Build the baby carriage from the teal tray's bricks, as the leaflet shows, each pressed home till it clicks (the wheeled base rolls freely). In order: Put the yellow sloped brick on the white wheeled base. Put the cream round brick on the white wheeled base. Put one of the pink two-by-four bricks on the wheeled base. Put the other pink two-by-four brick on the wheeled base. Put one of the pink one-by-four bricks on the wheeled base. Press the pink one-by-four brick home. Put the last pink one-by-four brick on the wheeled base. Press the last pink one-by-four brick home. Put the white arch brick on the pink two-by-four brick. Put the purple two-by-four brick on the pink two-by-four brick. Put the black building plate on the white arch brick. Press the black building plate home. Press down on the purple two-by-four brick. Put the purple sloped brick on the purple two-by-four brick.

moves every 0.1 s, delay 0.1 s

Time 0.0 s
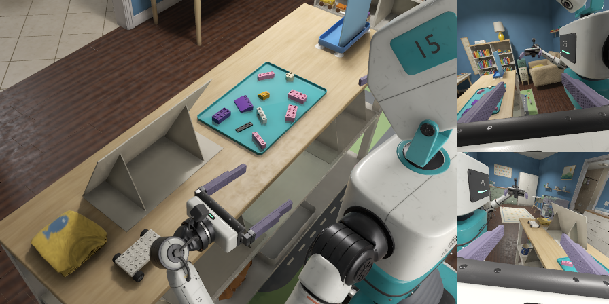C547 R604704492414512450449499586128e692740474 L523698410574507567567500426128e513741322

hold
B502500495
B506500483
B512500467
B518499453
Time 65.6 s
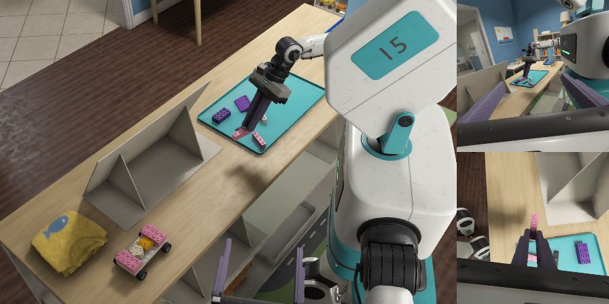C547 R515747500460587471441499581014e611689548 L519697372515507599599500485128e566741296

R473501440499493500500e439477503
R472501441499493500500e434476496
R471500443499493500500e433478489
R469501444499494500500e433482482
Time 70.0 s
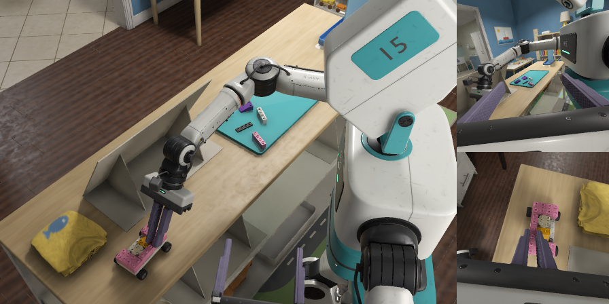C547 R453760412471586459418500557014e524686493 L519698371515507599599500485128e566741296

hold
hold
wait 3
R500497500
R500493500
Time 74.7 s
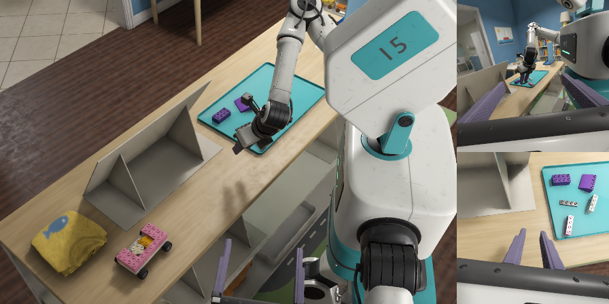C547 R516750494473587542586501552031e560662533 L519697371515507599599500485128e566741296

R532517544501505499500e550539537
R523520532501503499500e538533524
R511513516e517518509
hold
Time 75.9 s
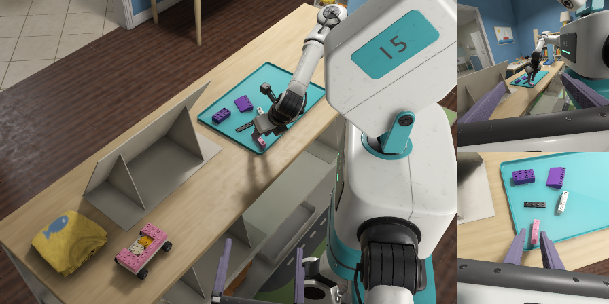C547 R528763513478587544589500546031e578681545 L519698372515507599599500485128e566741296

R506514499e501513501
R504508499
hold
R500501500
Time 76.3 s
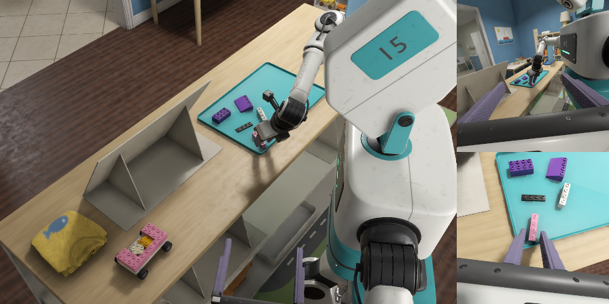C547 R530767512477587544589500546031e578684546 L519697372515507599599500485128e566741296

R500501500500500500469
hold
hold
hold
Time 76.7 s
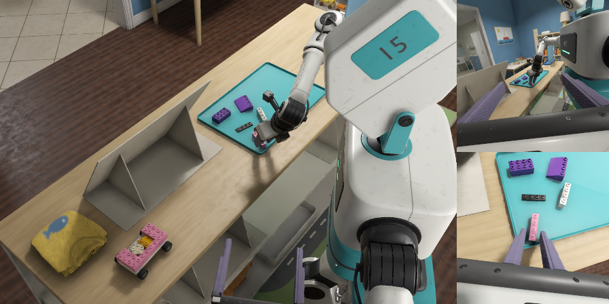C547 R530767512477587544589500546014e578684546 L519698372515507599599500485128e566741296

hold
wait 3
R495489501
R489477501500499500500
R483465494500495500500
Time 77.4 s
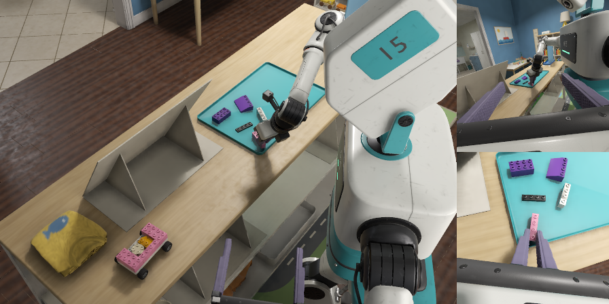C547 R529764513477587544589500546014e579682546 L519697372515507599599500485128e566741296

R480459485501490500500
R476465471501484500500
R473478459500479500500e469480484
R465489454500475500500
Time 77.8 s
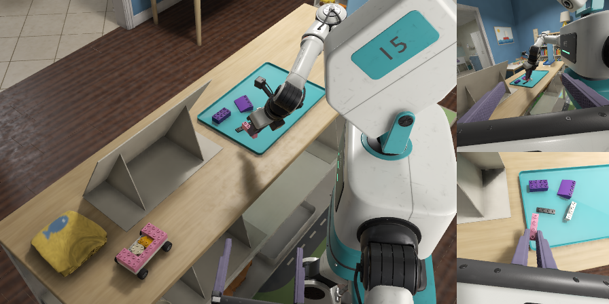C547 R519749504469586540579499562014e570674542 L519697372515507599599500485128e566741296

R458496453500472500500
R455499453499470500500
R455500453499468500500e478496486
R457500453499467501500e481497486
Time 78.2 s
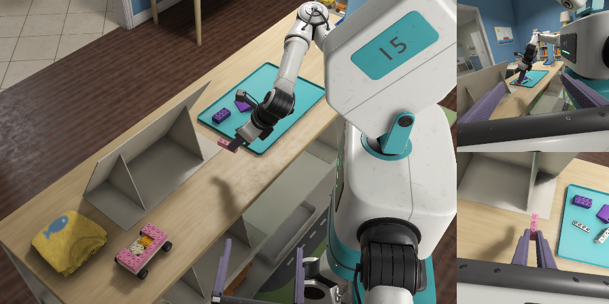C547 R501747483457587524546498589014e556671534 L519697372515507599599500485128e566741296

R458500454499467501500e484500489
R459500455499467501500e484502488
R460500456499468500500e482503485
R461501455499468500500e481505484
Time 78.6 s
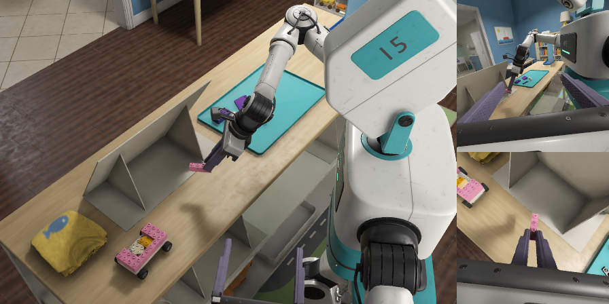C547 R483747463451587501499498600014e548671527 L519697372515507599599500485128e566741296

R460501454498467501500e479507480
R459500454499468501500
R459500454499469501500
R459501453499471501500
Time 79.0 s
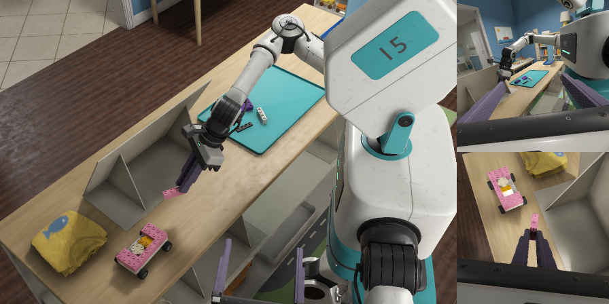C547 R466747443457587477453499588014e537675516 L519697372515507599599500485128e566741296

R459503455499473501500
R461506458499477501500
R466510464499482501500
R476514476500489501500
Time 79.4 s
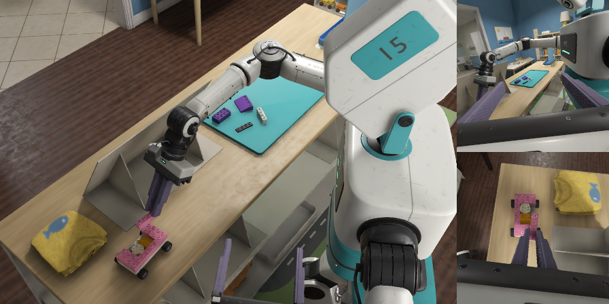C547 R449749424469587462423501564014e525685496 L519698372515507599599500485128e566741296

R487515487500494501500
R494510496500497501500
hold
hold
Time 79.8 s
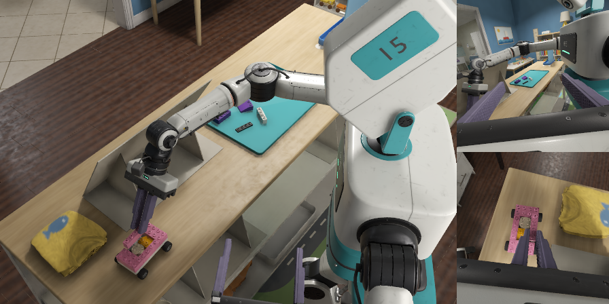C547 R443754419472587459418500557014e523689489 L519698372515507599599500485128e566741296

R500501501
hold
hold
R500502501497500502500
R500503502494500504500
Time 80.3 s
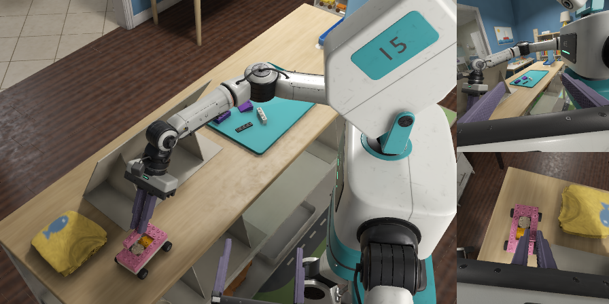C547 R443754419471586458418500557014e524689491 L519698371515507599599500485128e566741296

R501504502495500504500
R501504501497500502500
R500505500
R500503501
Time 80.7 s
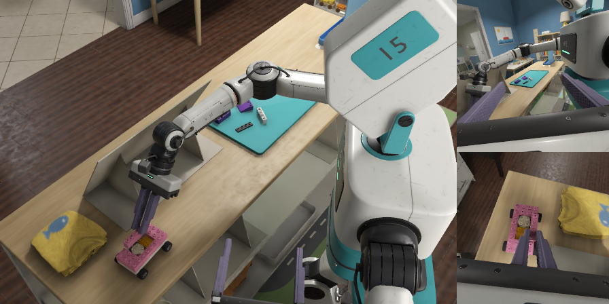C547 R444756419468583454418500557014e525692495 L519698371515507599599500485128e566741296

R501502501
hold
R500501501
R500502501
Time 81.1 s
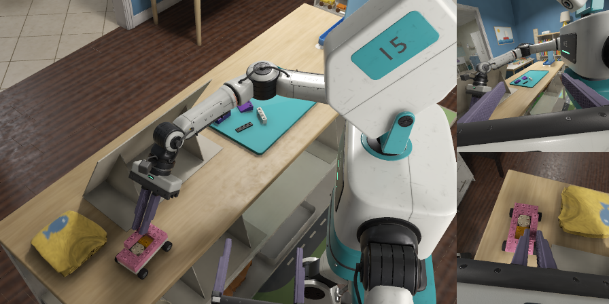C547 R444757420468583454418500557014e525692496 L519698371515507599599500485128e566741296

R501503500502500499500
R501503499503500498500
R500503499504500497500
R500504499504500497500
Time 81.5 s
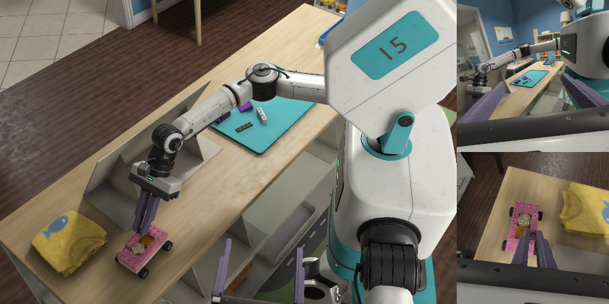C547 R444758420470585457418500557014e524692493 L519698371515507599599500485128e566741296

R500505499503500498500
R500506500
R500504500
hold
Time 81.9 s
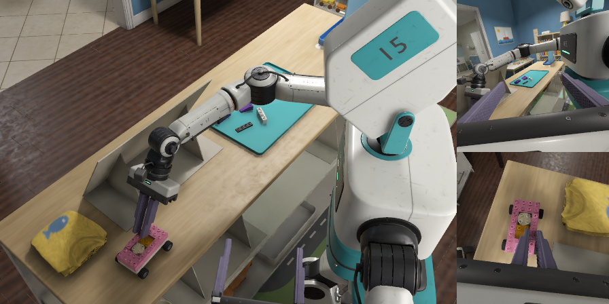C547 R444760419472587459418500557014e524692490 L519697372515507599599500485128e566741296

hold
hold
R500501500500500500510
R500501500500500500506
